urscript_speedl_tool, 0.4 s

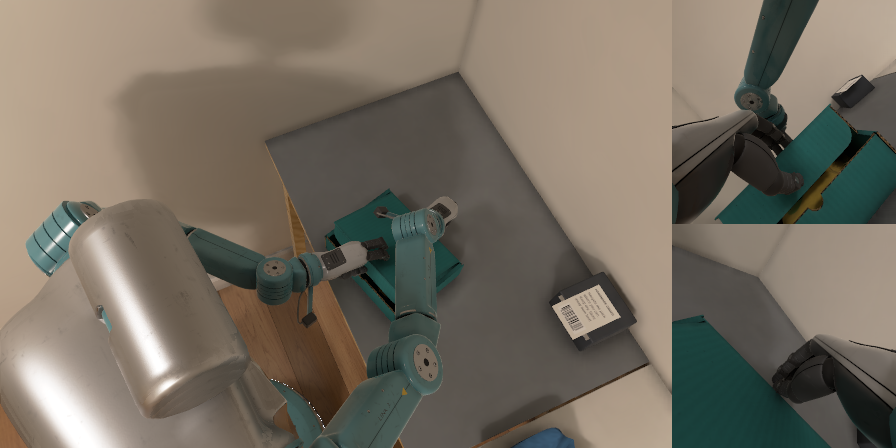R 218 1198 570, 5 100 5, 71 -7 71, 0, tips 15 44 123, 22 54 126, 4 50 125. L 73 1139 462, 54 80 27, -72 61 -34, 39, tips 15 -20 124, 21 -74 126, 4 -74 126. Base. Camera 1254, 0 90 43, 100 0 0

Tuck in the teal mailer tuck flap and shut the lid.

speedl(in_tool([0.000, 0.000, 0.000, 0.00, 0.00, 0.00]), a=5) # right
rq_move(255) # right
set_thumb([0.000, 0.000, 0.000]) # right
set_index([0.000, 0.000, 0.000]) # right
set_middle([0.000, 0.000, 0.000]) # right
speedl(in_tool([-0.001, 0.015, 0.014, 0.12, -0.02, 0.01]), a=5) # left
rq_move(159) # left
set_thumb([0.000, 0.000, 0.000]) # left
set_index([0.000, 0.000, 0.000]) # left
set_middle([0.000, 0.000, 0.000]) # left
set_base([0.000, 0.000, 0.000])
